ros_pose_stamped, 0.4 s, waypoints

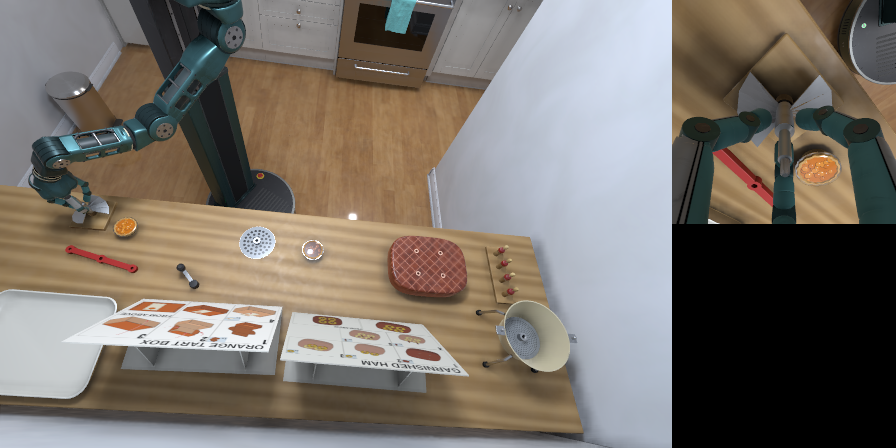R -85 -586 77, 1 0 -100, 71 70 1, 26, tips 0 -22 152, 18 11 152, -18 11 152. Base. Camera 789 -642 980, -16 44 -88, 85 51 11
pose: {position: {x: -0.0848, y: -0.5858, z: 0.0773}, orientation: {x: 0.384, y: 0.923, z: 0.002, w: 0.002}}
gripper: {position: 0.0259}
thumb: {thumb_x: 0.0000, thumb_y: -0.0216, thumb_z: 0.1521}
index: {index_x: 0.0182, index_y: 0.0105, index_z: 0.1522}
middle: {middle_x: -0.0183, middle_y: 0.0106, middle_z: 0.1521}
base: {forward: 0.0000, left: 0.0000, turn_left: 0.000}

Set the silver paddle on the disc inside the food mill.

pose: {position: {x: -0.0848, y: -0.5858, z: 0.0713}, orientation: {x: 0.384, y: 0.923, z: 0.001, w: 0.002}}
gripper: {position: 0.0010}
thumb: {thumb_x: 0.0000, thumb_y: -0.0135, thumb_z: 0.1525}
index: {index_x: 0.0117, index_y: 0.0071, index_z: 0.1523}
middle: {middle_x: -0.0119, middle_y: 0.0072, middle_z: 0.1522}
